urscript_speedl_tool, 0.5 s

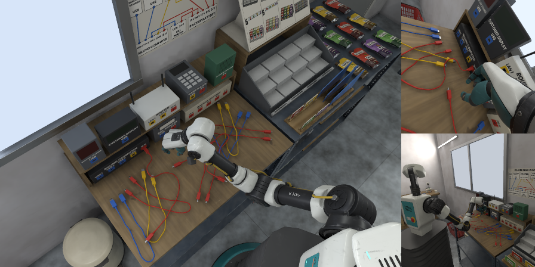R -58 1034 517, 1 100 6, -99 0 16, 13, tips 15 27 124, 15 67 125, 7 44 74, -10 40 66, -22 39 60. Base. Camera 1967, 4 86 51, 100 -5 0

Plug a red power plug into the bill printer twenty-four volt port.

speedl(in_tool([-0.016, -0.038, 0.004, -0.04, 0.42, 0.56]), a=5)
rq_move(219)
set_thumb([0.000, 0.000, 0.000])
set_index([0.000, 0.000, 0.000])
set_middle([0.000, 0.000, 0.000])
set_ring([0.000, 0.000, 0.000])
set_little([0.000, 0.000, 0.000])
set_base([0.000, 0.000, 0.000])
